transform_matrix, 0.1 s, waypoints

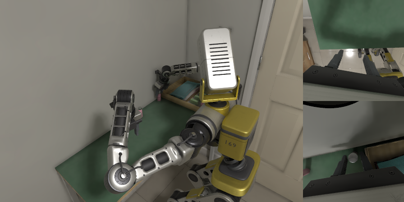R 570 -297 66, 36 -4 -93, -10 -100 0, 39. L 307 288 243, 8 -3 -100, -33 -94 0, 61. Base. Camera -216 758 886, 52 -64 -56, -80 -60 -6
right matrix: 0.929 -0.096 0.358 0.570 -0.088 -0.995 -0.037 -0.297 0.360 0.002 -0.933 0.066; gripper: 0.039
left matrix: 0.939 -0.333 0.079 0.307 -0.332 -0.943 -0.026 0.288 0.084 -0.001 -0.997 0.243; gripper: 0.061
base: 0.000 0.000 0.000

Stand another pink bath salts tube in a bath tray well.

right matrix: 0.930 -0.091 0.356 0.570 -0.083 -0.996 -0.040 -0.297 0.358 0.008 -0.934 0.066; gripper: 0.033
left matrix: 0.938 -0.337 0.086 0.307 -0.335 -0.942 -0.030 0.288 0.091 -0.001 -0.996 0.243
